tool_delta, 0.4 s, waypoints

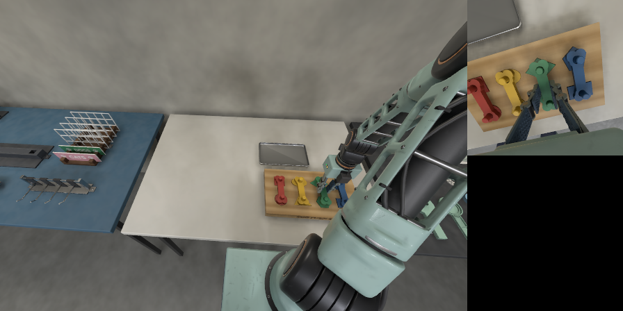R 366 682 362, 0 100 0, 100 0 -7, 23. Base. Camera 751, 0 79 61, 100 0 0

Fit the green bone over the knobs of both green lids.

R500500510500500500495
